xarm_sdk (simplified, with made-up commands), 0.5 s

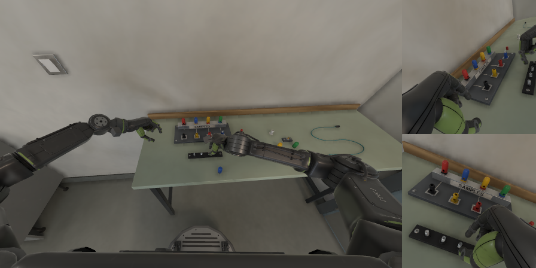R 472 -43 44, 0 32 -95, 100 1 0, 9, tips 15 29 124, 15 64 126, 6 43 74, -10 40 66, -21 39 59. L 520 220 94, 0 -45 -89, -77 57 -29, 22, tips 15 -21 124, 15 -73 125, 6 -44 74, -10 -40 66, -21 -39 60. Base. Camera 102 2 579, 66 0 -75, 1 -100 0
right.set_servo_cartesian([471.8, -43.4, 43.9, 179.8, -18.6, 90.7])
right.set_gripper_position(83)
right.move_thumb(15.0, 29.4, 124.3)
right.move_index(15.3, 64.4, 125.6)
right.move_middle(6.5, 43.3, 74.3)
right.move_ring(-10.2, 40.1, 65.8)
right.move_little(-21.1, 39.1, 59.4)
left.set_servo_cartesian([519.6, 219.5, 93.5, -162.0, -20.2, -133.2])
left.set_gripper_position(197)
left.move_thumb(14.9, -20.9, 124.0)
left.move_index(15.0, -72.8, 125.0)
left.move_middle(6.4, -43.5, 74.2)
left.move_ring(-10.1, -40.3, 65.9)
left.move_little(-21.1, -38.7, 59.9)
base.move(0.0, 0.0, 0.0)

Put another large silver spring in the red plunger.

right.set_servo_cartesian([471.1, -38.0, 26.9, 179.7, -18.6, 90.7])
right.set_gripper_position(82)
right.move_thumb(15.0, 29.2, 124.3)
right.move_index(15.1, 64.5, 125.6)
right.move_middle(6.4, 43.4, 74.5)
right.move_ring(-10.3, 40.4, 65.3)
right.move_little(-20.9, 38.6, 60.0)
left.move_thumb(14.7, -21.0, 124.0)
left.move_index(14.9, -72.6, 124.9)
left.move_middle(6.4, -43.6, 74.4)
left.move_ring(-10.1, -40.6, 65.1)
left.move_little(-20.8, -38.5, 59.9)
